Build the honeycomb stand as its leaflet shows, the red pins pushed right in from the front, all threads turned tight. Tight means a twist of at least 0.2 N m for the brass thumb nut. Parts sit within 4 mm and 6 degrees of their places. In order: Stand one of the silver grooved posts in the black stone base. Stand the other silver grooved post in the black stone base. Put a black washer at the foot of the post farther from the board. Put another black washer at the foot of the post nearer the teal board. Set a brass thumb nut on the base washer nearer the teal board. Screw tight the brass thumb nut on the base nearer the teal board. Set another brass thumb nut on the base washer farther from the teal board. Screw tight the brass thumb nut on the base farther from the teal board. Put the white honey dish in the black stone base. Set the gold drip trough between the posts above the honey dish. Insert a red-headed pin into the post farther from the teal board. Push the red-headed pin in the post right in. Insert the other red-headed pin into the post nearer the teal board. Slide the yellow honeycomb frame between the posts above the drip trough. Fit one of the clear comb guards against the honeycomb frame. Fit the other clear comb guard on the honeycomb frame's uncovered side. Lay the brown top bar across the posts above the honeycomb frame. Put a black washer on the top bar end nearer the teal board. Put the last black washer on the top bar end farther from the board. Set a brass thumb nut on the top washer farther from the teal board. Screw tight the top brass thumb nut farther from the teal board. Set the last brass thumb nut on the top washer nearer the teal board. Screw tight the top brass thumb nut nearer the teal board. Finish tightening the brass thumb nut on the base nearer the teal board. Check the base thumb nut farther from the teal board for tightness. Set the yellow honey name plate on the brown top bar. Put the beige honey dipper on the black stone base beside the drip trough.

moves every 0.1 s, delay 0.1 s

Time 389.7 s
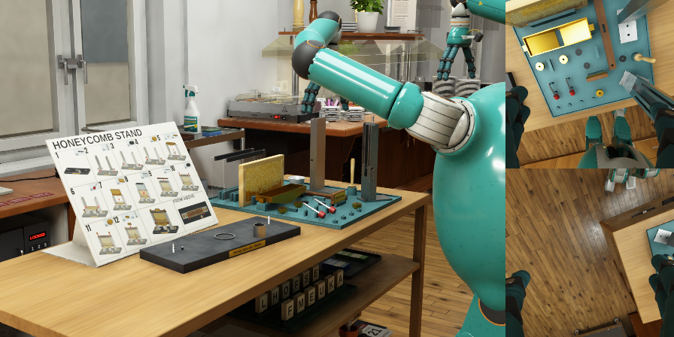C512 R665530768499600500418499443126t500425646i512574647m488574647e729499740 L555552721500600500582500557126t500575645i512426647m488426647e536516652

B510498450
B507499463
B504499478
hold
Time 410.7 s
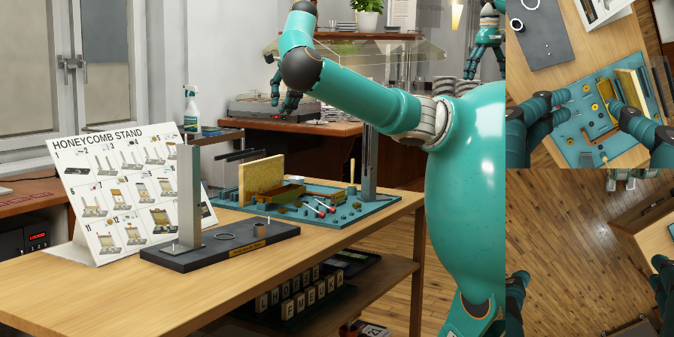C512 R685530769499600500409499458126t500425646i512574647m488574647e743499731 L522546679478597514465479591040t500529645i512472646m488472646e523522607

L538501537497531501500e486509550
L541500534497530501500e492504549
L543500532496530500500e497497547
L544500531495531500500e502491543
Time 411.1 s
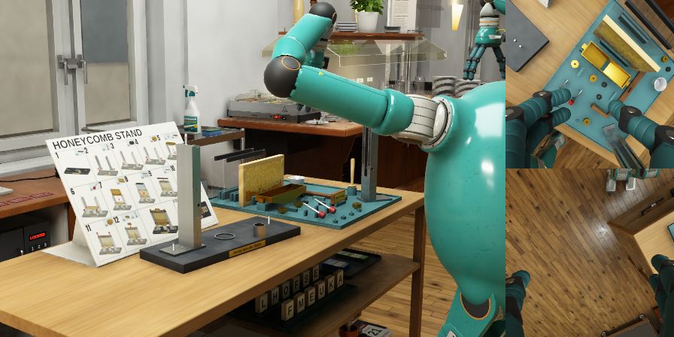C512 R685530769499600500409499458126t500425646i512574647m488574647e743499731 L538546694483597517506483598040t500529645i512472646m488472646e519525624

L544501531495531499500e507486541
L544499531494530498500e512482542
L545500531493530499500e515482543
L545500532493531499500e519483545
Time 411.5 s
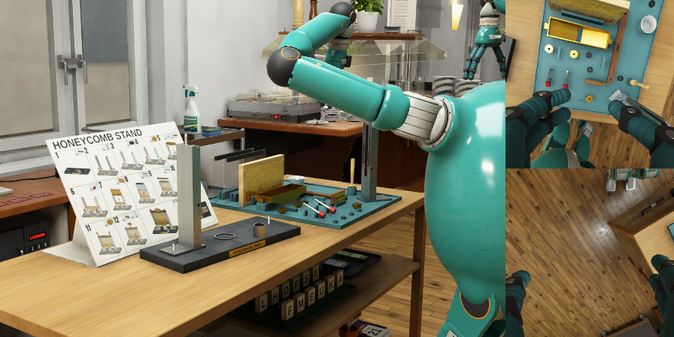C512 R685530769499600500409499458126t500425646i512574647m488574647e743499731 L560546709493599514555493583040t500529645i512472646m488472646e524517649

L545500532493531498500e524484546
L544500531493530498500e527485543
L541501529494528499500e528490541
L536508525495525499500e526495536
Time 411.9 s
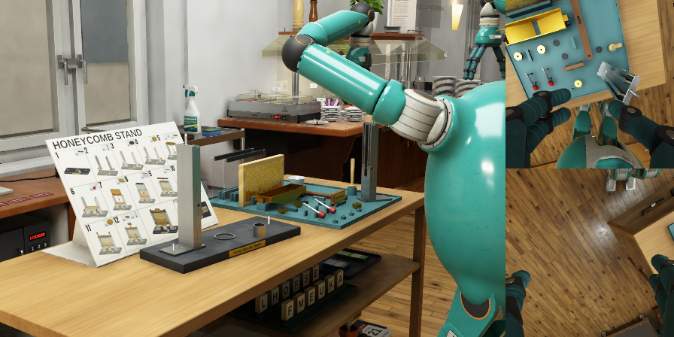C512 R685529769499600500409499458126t500425646i512574647m488574647e743499731 L580546723499600504587499550040t500529645i512472646m488472646e536510669

L522515515497515499500e515497519
L508517505499505499500e503500504
L500513500
L499504500501500500500
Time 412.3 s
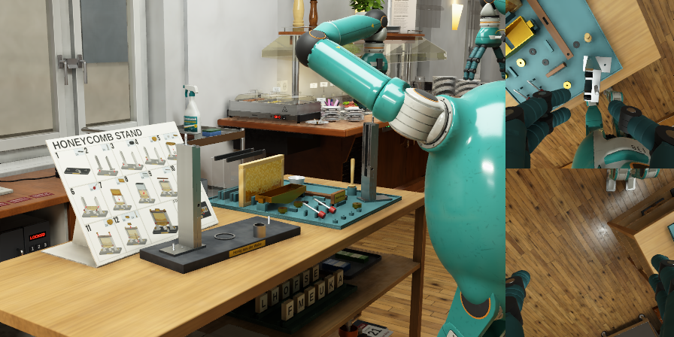C512 R685530769499600500409499458126t500425646i512574647m488574647e743499731 L588552728500600499595500533040t500529645i512472646m488472646e539510674

hold
hold
hold
L500510501
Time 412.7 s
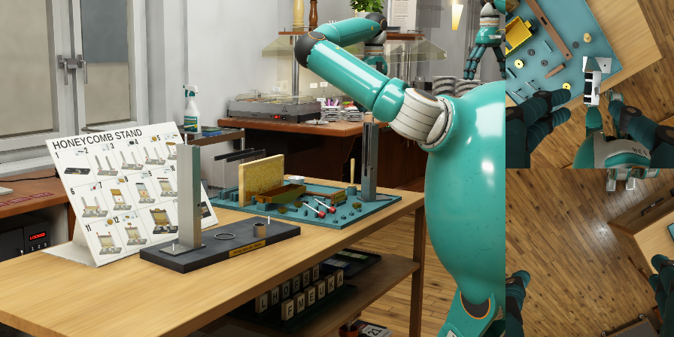C512 R685530769499600500409499458126t500425646i512574647m488574647e743499731 L588552728500600500595500533040t500529645i512472646m488472646e539510674

L500521502
L501528503499501500500
L501528503
L501525501
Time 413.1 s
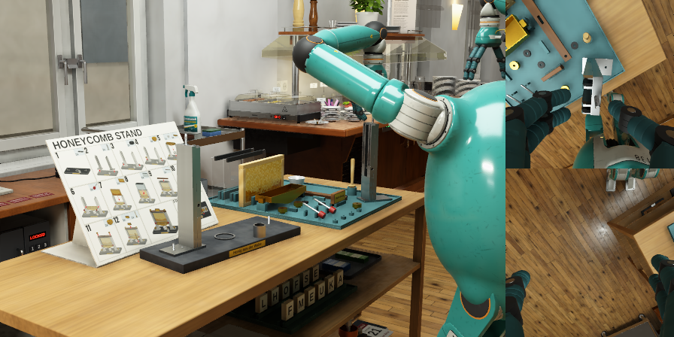C512 R685530769499600500409499458126t500425646i512574647m488574647e743499731 L588560729500600500595500532040t500529645i512472646m488472646e538514675

L500520500
L500511500
hold
L500500500
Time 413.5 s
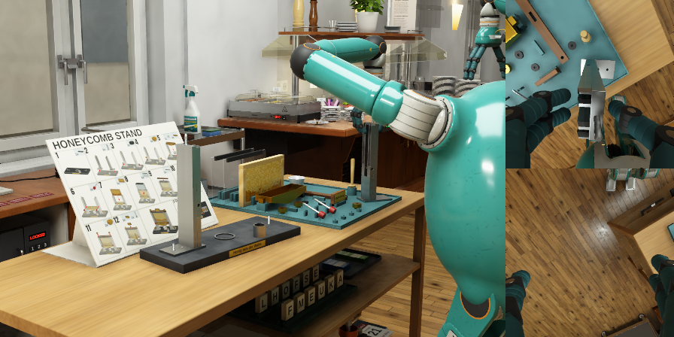C512 R685530769499600500409499458126t500425646i512574647m488574647e743499731 L588569729500600499595501532040t500529645i512472646m488472646e537518676

hold
Lt500496500i500503500m500503500
Lt500489500i500511500m500511500
Lt500489500
Lt500490500i500511500m500511500
Lt500497499i500501500m500501500
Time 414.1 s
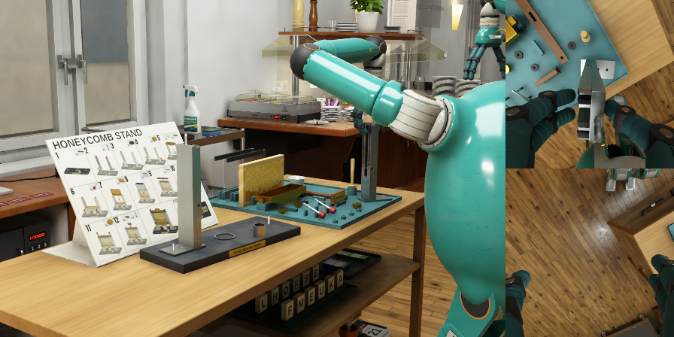C512 R685530769499600500409499458126t500425646i512574647m488574647e743499731 L589569729500600500595500532025t500521645i512479646m488479646e537518676

Lt500489495i500506497m500506497
Lt500479490i500513494m500513494
Lt500475487i500518492m500518492
hold
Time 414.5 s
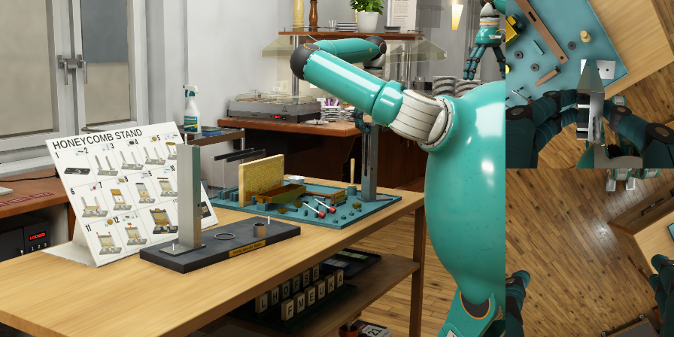C512 R685530769499600500409499458126t500425646i512574647m488574647e743499731 L589569729500600500595501532018t500517644i512482645m488482645e537518676

Lt500476488i500519493m500519493
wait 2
L500498500
L500497500
L499494500
L499489498
L498484495500499500500
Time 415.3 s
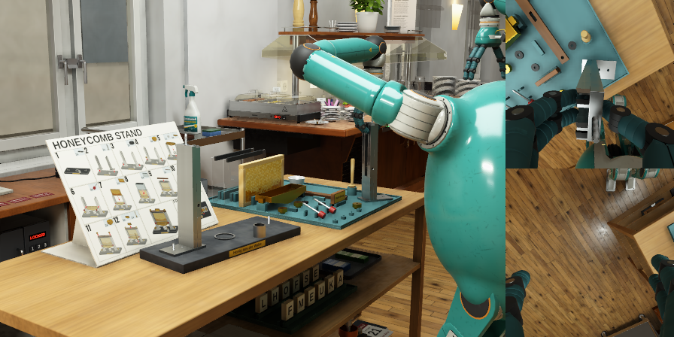C512 R685530770499600500409499458126t500425646i512574647m488574647e743499731 L588568729500600499595501532018t500517644i512482646m488482646e537517675

L495479491500498500500
L491477486500497500500
L487479480500496500500
L483484472500496500500e487492472
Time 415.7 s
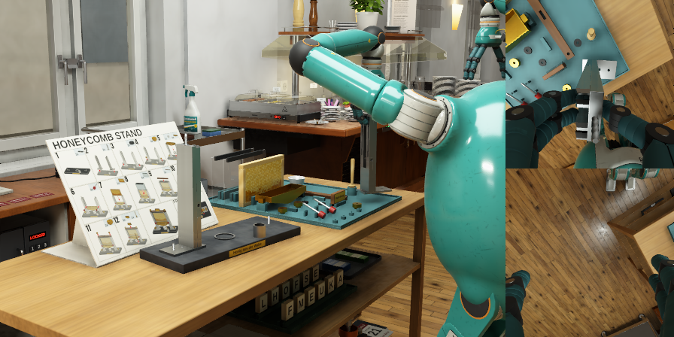C512 R685530769499600500409499458126t500425646i512574647m488574647e743499731 L585560725499600500594501535018t500517644i512482646m488482646e534514669

L479487466500495500500e484493464
L475490461500494500500e481498457
L473494458500494500500e481502453
L472497456499494500500e483503449
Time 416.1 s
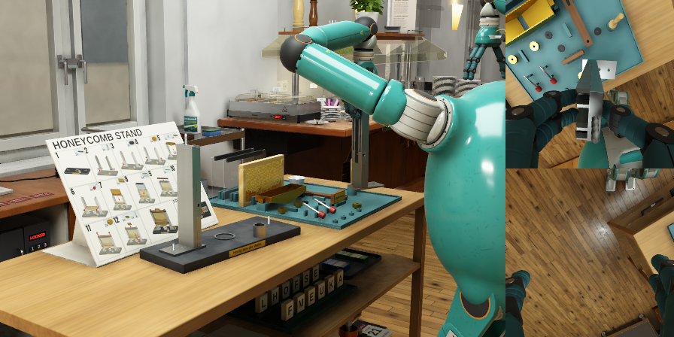C512 R685530769499600500409499458126t500425646i512574647m488574647e743499731 L575555709499600500590500543018t500517644i512482646m488482646e526513650

L472499455499495500500
L471498454500495500500
L470498454499494500500
L470497456499494500500
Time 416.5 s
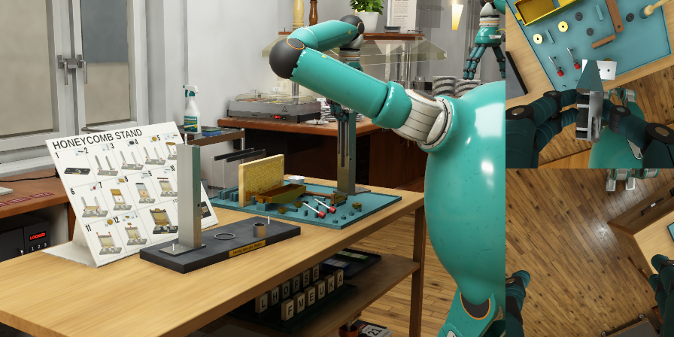C512 R685530769499600500409499458126t500425646i512574647m488574647e743499731 L564555691500600500587500549018t500517644i512482646m488482646e522515632

L468498458499494500500
L466497460500494500500
L464496462500494500500
L461496465499494500500
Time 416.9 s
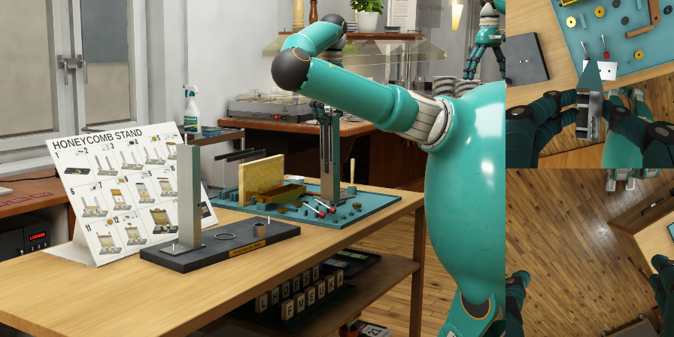C512 R685530769499600500409499458126t500425646i512574647m488574647e743499731 L550555672500600500582500557018t500517644i512482646m488482646e524520606

L459496468499494500500
L457495470500494500500e513510470
L456495472500495500500
L456496475500495500500t500477489i500520492m500520492e512501481
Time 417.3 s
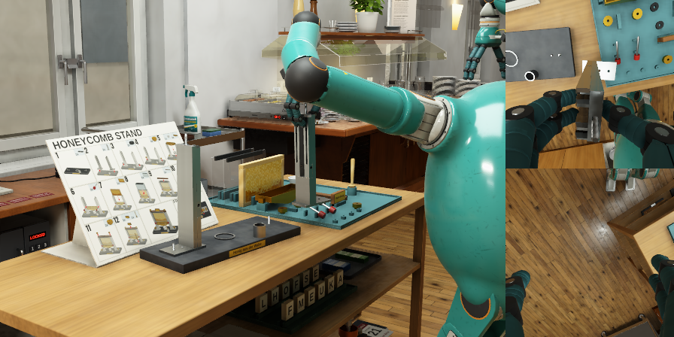C512 R685530769499600500409499458126t500425646i512574647m488574647e743499731 L529554656501600500576500565018t500517644i512482646m488482646e532526586

L458497477500495501500e514493485
L463498480500495501500e513489489
L469500483499496501500e510489493
L476501488500497501500e508490495
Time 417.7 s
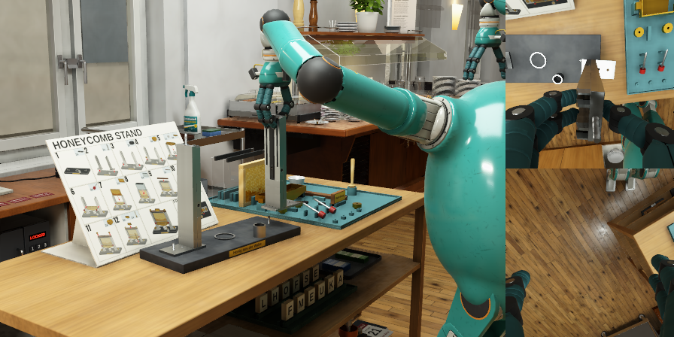C512 R685530769499600500409499458126t500425646i512574647m488574647e743499731 L511554646501600499571500571018t500517644i512482646m488482646e537522581

L482503492500498501500
L489503495
L494503497500499500500
hold
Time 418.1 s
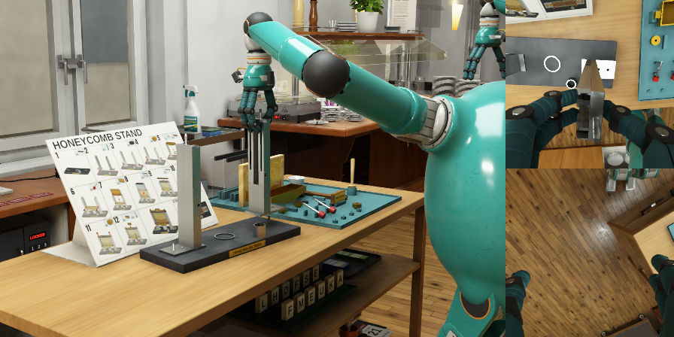C512 R685530769499600500409499458126t500425646i512574647m488574647e743499731 L504556642500600499569501573018t500517644i512482646m488482646e539521580

L500500500
L501499500
hold
hold
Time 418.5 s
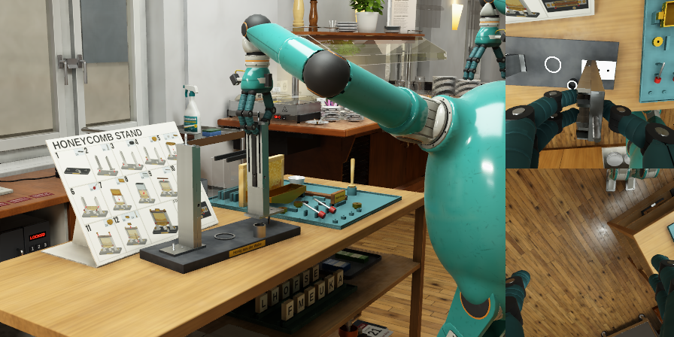C512 R685530769499600500409499458126t500425646i512574647m488574647e743499731 L504557642500600499568501573018t500517644i512482646m488482646e539521580

hold
hold
hold
hold
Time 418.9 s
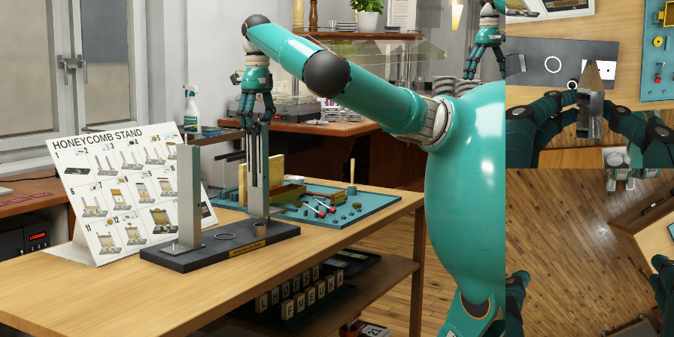C512 R685530769499600500409499458126t500425646i512574647m488574647e743499731 L504557642500600499568501573018t500517644i512482646m488482646e539521580

hold
hold
L500498499
L499499498501500501500
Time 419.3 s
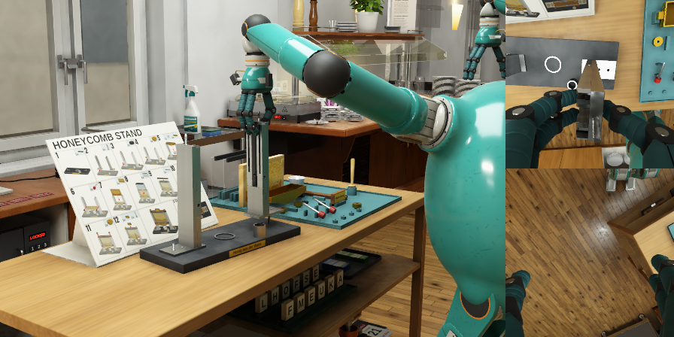C512 R685530769499600500409499458126t500425646i512574647m488574647e743499731 L504557642500600499568501573018t500517644i512482646m488482646e539521580

L498500498
L499499498
L499498499
L500498499
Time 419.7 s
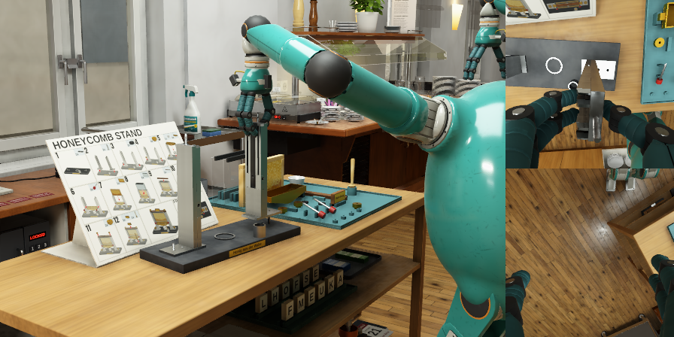C512 R685530769499600500409499458126t500425646i512574647m488574647e743499731 L503558641499600499568501573018t500517644i512482646m488482646e540521579

hold
hold
hold
L500498500
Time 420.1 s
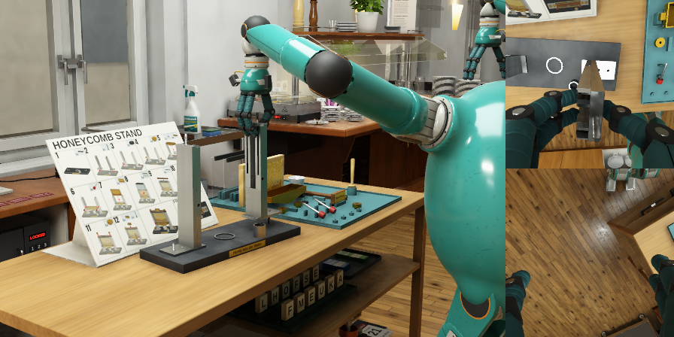C512 R685530769499600500409499458126t500425646i512574647m488574647e743499731 L503558641499600499568501573018t500517644i512482646m488482646e540521579

hold
L500499501
L500500501
hold
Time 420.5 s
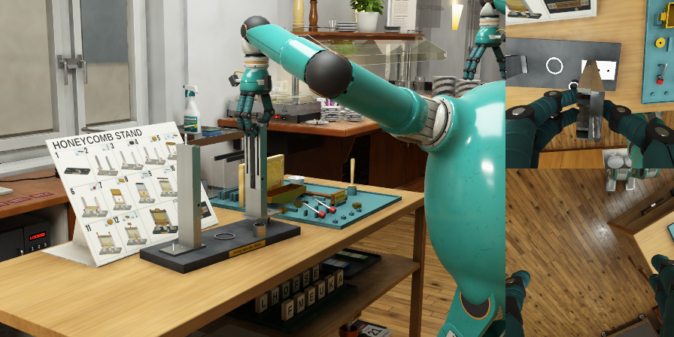C512 R685530769499600500409499458126t500425646i512574647m488574647e743499731 L503558641499600500568501573018t500517644i512482646m488482646e540521579

hold
hold
L500499499
L500500499
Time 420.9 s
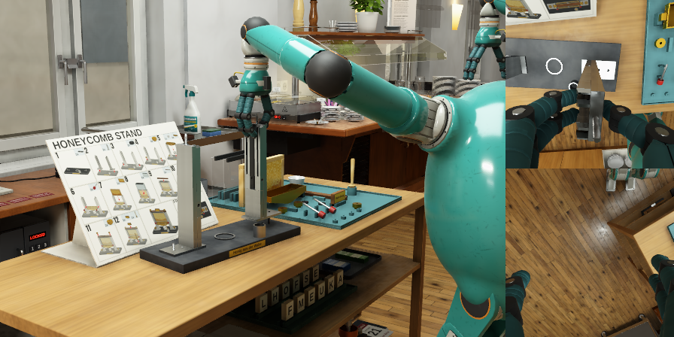C512 R685530769499600500409499458126t500425646i512574647m488574647e743499731 L503558641499600499568501573018t500517644i512482646m488482646e540521579

L501500499
L501501500
L500501500
L500501500
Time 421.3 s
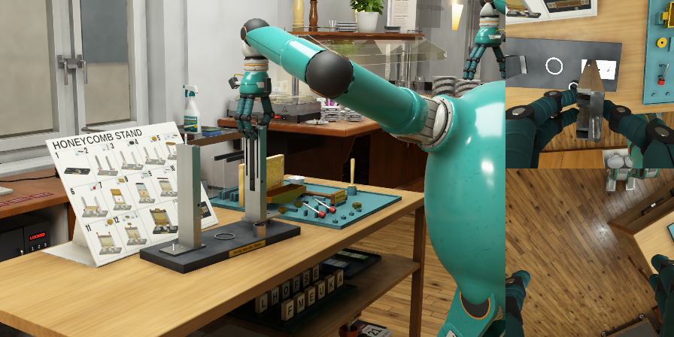C512 R685530769499600500409499458126t500425646i512574647m488574647e743499731 L503560641500600499568501573018t500517644i512482646m488482646e540521578

hold
hold
hold
L501502500
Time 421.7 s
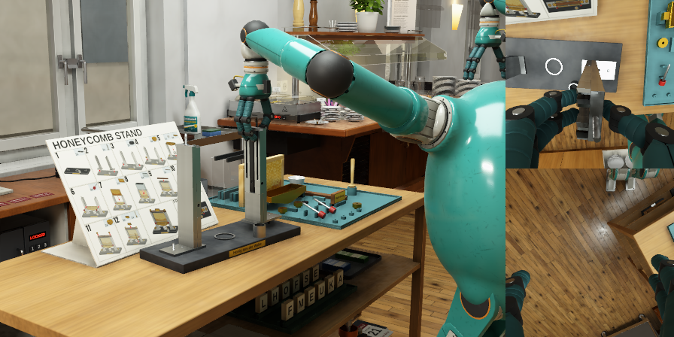C512 R685530769499600500409499458126t500425646i512574647m488574647e743499731 L502560640499600499568501573018t500517644i512482646m488482646e540521578

L501506500
L501508500
L500507500
L500503500
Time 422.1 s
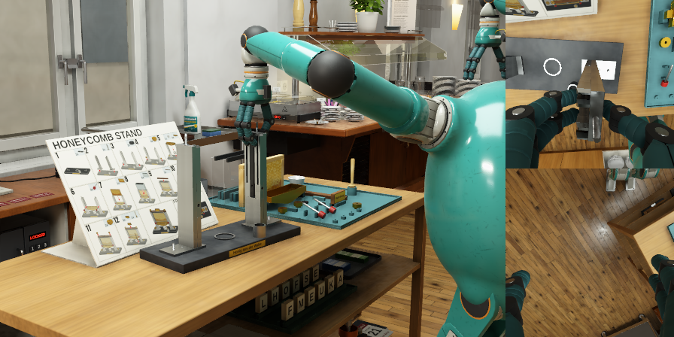C512 R685530769499600500409499458126t500425646i512574647m488574647e743499731 L503564640499600499568501573018t500517644i512482646m488482646e541521578

hold
hold
L500501500500499500500t500482493i500515494m500515494
Lt500494498i500505498m500505498
L500501500500500500500t500501500i500499500m500499500
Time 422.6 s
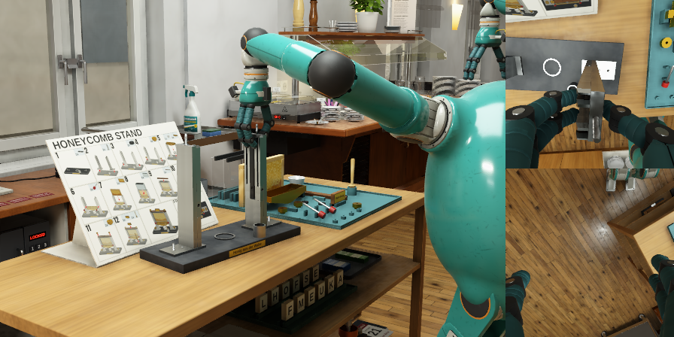C512 R685530769499600500409499458126t500425646i512574647m488574647e743499731 L503565641499600500568501574018t500518645i512482646m488482646e541521577

L500501500t500502500i500498500m500498500
Lt500503500i500497500m500497500
Lt500503500i500496500m500496500
Lt500506500i500494500m500494500
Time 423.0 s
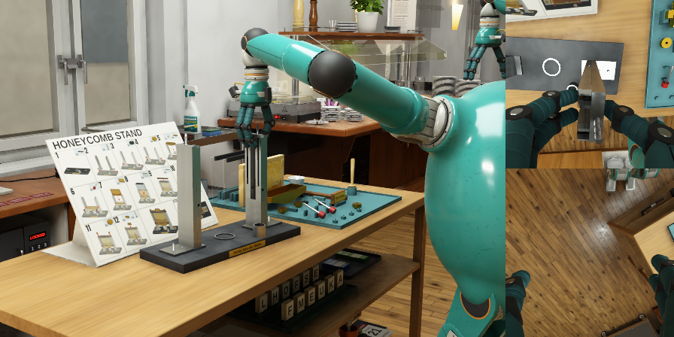C512 R685530769499600500409499458126t500425646i512574647m488574647e743499731 L503565641499600500568501573024t500522645i512480646m488480646e541521577

Lt500506500m500495501
hold
Lt500502500
Lm500499500
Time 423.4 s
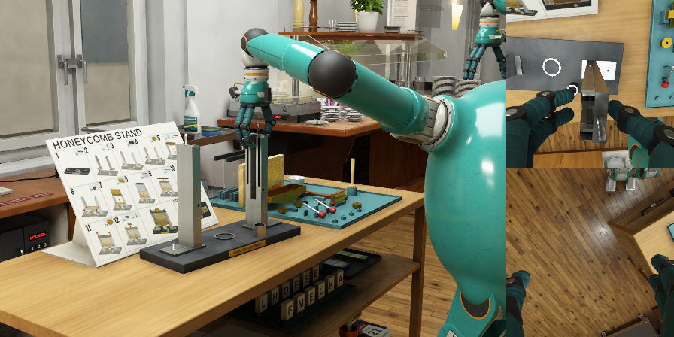C512 R685530769499600500409499458126t500425646i512574647m488574647e743499731 L503565640499600500568501573036t500528645i512475646m488475647e541521577

Lt500499500i500499501
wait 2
L500492500
L500484500
L500478500
L500476500
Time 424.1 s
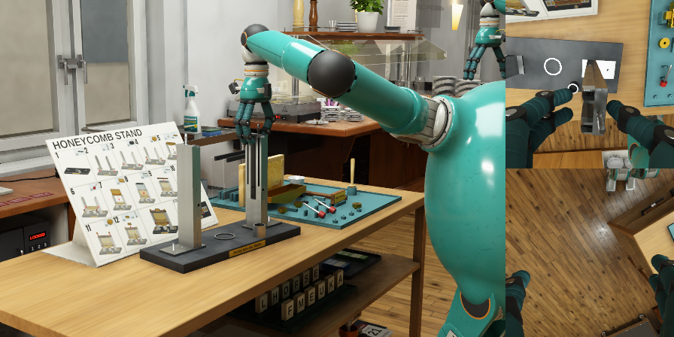C512 R685530769499600500409499458126t500425646i512574647m488574647e743499731 L503561640499600500568501573036t500527645i512474647m488474647e541520578

L500479500
L500485500
L500492500
hold
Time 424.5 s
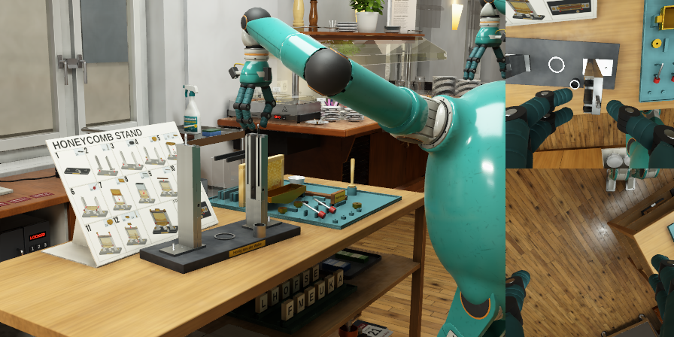C512 R685530769499600500409499458126t500425646i512574647m488574647e743499731 L503553641499600500568501573036t500527645i512474647m488474647e539520580

hold
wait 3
L499501500
hold
hold
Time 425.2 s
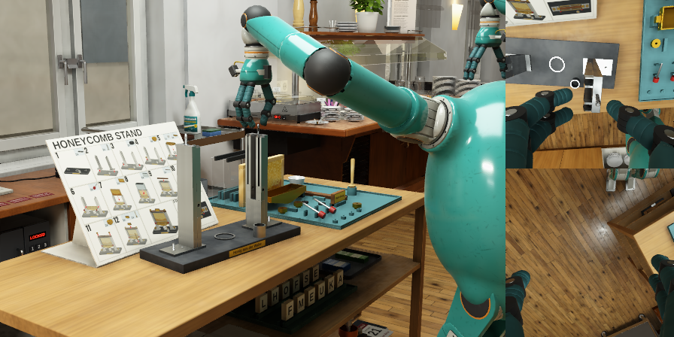C512 R685530769499600500409499458126t500425646i512574647m488574647e743499731 L502552641499600500568501573036t500527645i512474647m488474647e539520580

hold
Lt500503502i500498501m500497501
Lt500514504i500487503m500486503
Lt500530504i500470503m500474503
Lt500540500i500463500m500460500
Lt500535497i500465497m500464497
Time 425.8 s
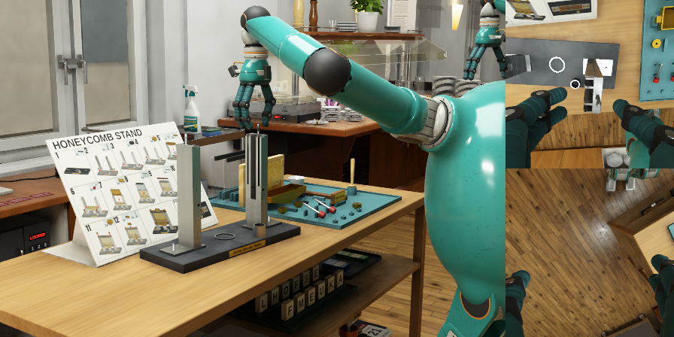C512 R685530769499600500409499458126t500425646i512574647m488574647e743499731 L502552641499600500568501573060t500540649i512462650m488463649e539520580

Li500477496
Lt500510497m500489497
Lm500496499
hold
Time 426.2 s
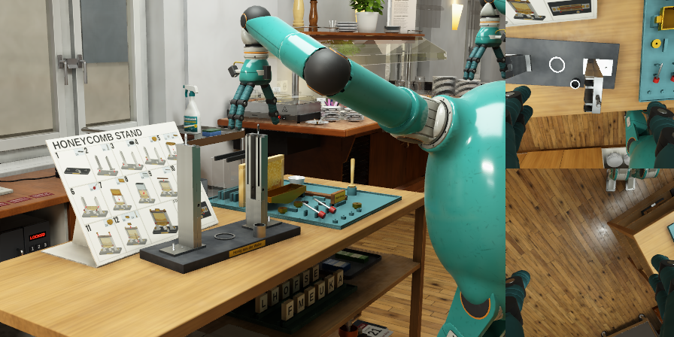C512 R685530769499600500409499458126t500425646i512574647m488574647e743499731 L502552641499600500568501573126t500574646i512427647m488427647e539520580

L503494501500502500500t500492500i500508500m500509500e501496501
L508484503500506500500t500488500i500512500m500512500e502491503
L520482508500515500500m500511500e505488503
L535490515500527500500t500491499i500510499m500510499e508488500
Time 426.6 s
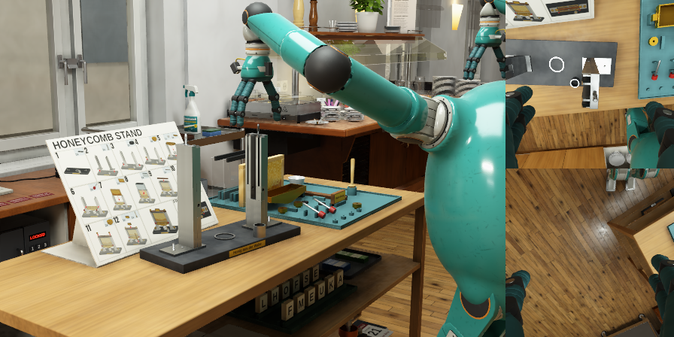C512 R685530769499600500409499458126t500425646i512574647m488574647e743499731 L504549641499600500571501571117t500568646i512434647m488434647e540518581

L546497518499534500500t500493499i500510499m500511499e504494500
L549499519500536500500t500494500i500511500m500511500
L549500519500537499500t500494500i500512500m500512500e488508508
L549501520500537499500t500493500i500513497m500513495e483510514
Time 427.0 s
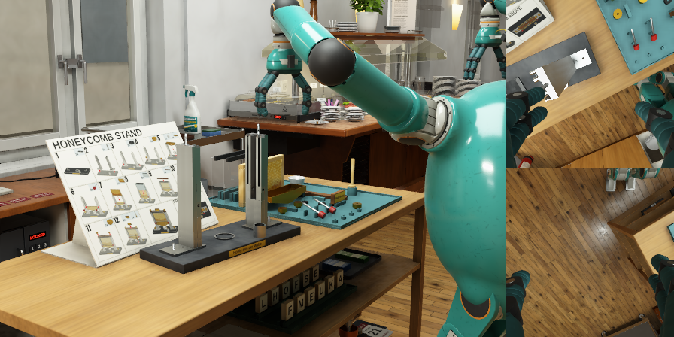C512 R685530769499600500409499458126t500425646i512574647m488574647e743499731 L525546650499600500597501524093t500557646i512447647m488448646e539516582

L549501520500537499500t500492500i500512493m500512492
L549501521500536499500t500492500i500513487m500513485
L545505525500533499500t500492498i500512487m500512488
L539513531500528499500t500491495i500511491m500511492
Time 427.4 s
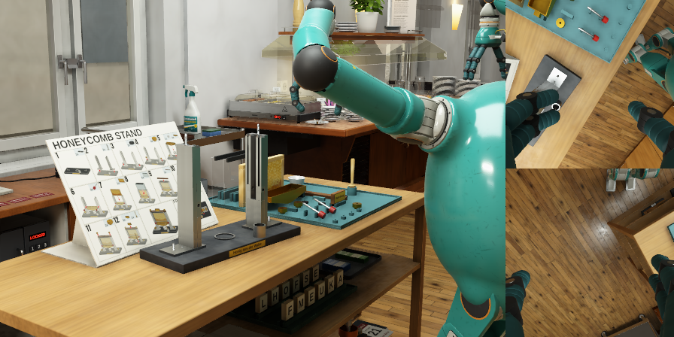C512 R685530769499600500409499458126t500425646i512574647m488574647e743499731 L546546659499600500595501470067t500549646i512464637m488465636e529519595

L529520536500520499500t500491491i500510495m500509497
L519526540500510499500t500490487i500502498m500504499
L512531541500504499500t500489488i500504499m500503500e485511546
L508532541t500490492i500502500e489512543
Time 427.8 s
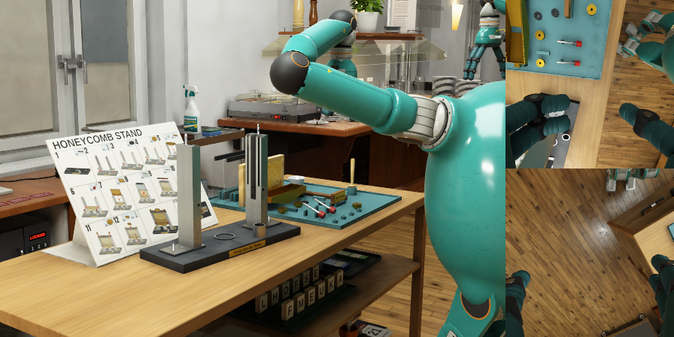C512 R685530769499600500409499458126t500425646i512574647m488574647e743499731 L558556675500600499585500447045t500536635i512474630m488474631e520524618

L507532541t500492497
L506533542i500500501
L506533542t500502503i500504499m500504499
L507532541t500498500i500501500m500501500
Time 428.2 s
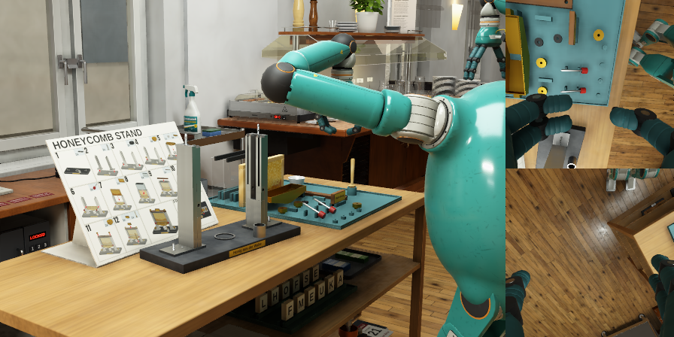C512 R685530769499600500409499458126t500425646i512574647m488574647e743499731 L561569691500600499584499446035t500527629i512475631m488475631e517530633

L507532541
L506532541
L506532541i500499500m500499500
L507532541501500500500
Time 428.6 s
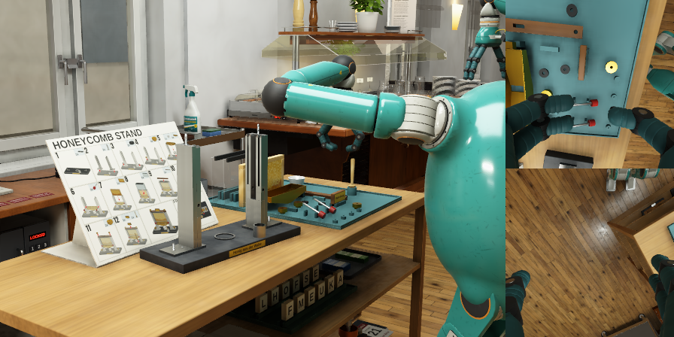C512 R685530769499600500409499458126t500425646i512574647m488574647e743499731 L564586712500600499584499446032t500526630i512477631m488477631e519542656

L507532541
L506532541
L506532540e515515529
L506531539
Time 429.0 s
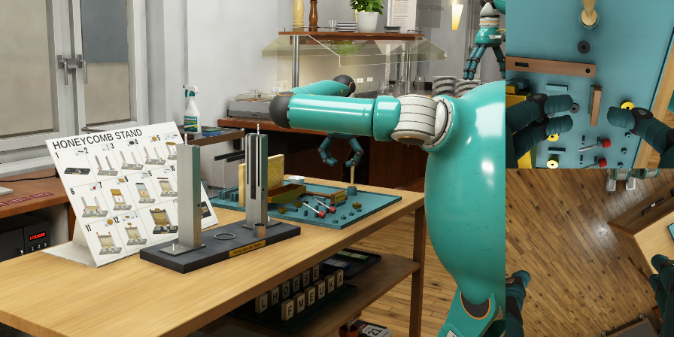C512 R685530769499600500409499458126t500425646i512574647m488574647e743499731 L567600730500600499584499446032t500525629i512476630m488476631e526550670

L505527530
L502523516
L500516505
L500507500
